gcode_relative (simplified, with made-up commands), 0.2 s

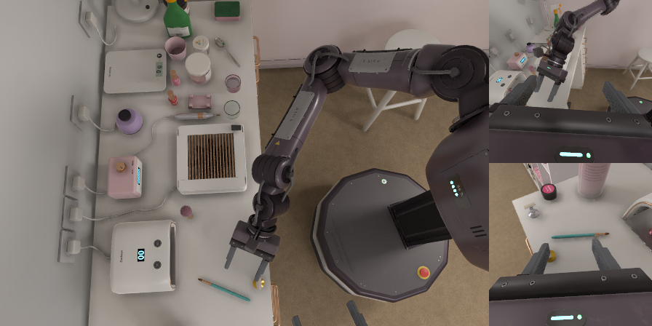R 572 -24 89, 50 56 -66, 77 -63 5, 70. L 444 109 280, 1 -93 -37, -97 8 -21, 110. Camera 569 -12 1060, -8 -27 -96, -95 30 0

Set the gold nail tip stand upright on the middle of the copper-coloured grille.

T1 G91 G1 X-18.7 Y10.7 Z-1.8 A-0.6 B2.0 C7.6 S69.6
